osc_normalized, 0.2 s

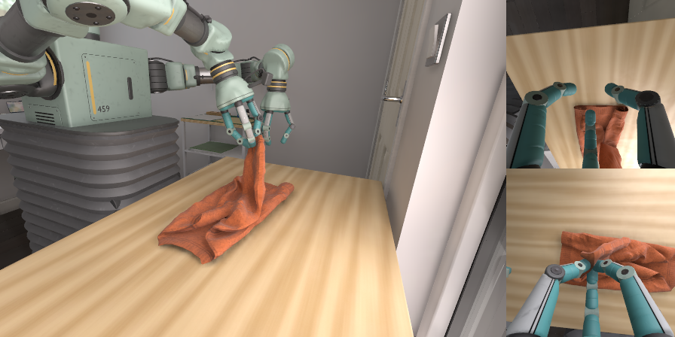R 505 24 919, 42 9 -90, -43 -85 -29, 3, tips 0 -8 146, 6 8 146, -8 8 147. L 488 252 879, 0 0 -100, 91 41 0, 50, tips 0 33 147, 29 -16 147, -28 -17 147. Base. Camera 725 -540 1050, -34 89 -32, 93 37 5

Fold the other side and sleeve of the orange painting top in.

[-0.069, 0.058, -0.057, -0.040, -0.047, 0.115, 1.00, 0.000, 0.000, 0.000, 0.000, 0.000, 0.000, 0.000, 0.000, 0.000, 0.000, 0.000, 0.000, 0.000, 0.000, 0.000, 0.30, 0.000, 0.000, 0.000, 0.000, 0.000, 0.000, 0.000, 0.000, 0.000, 0.000, 0.000, 0.000]
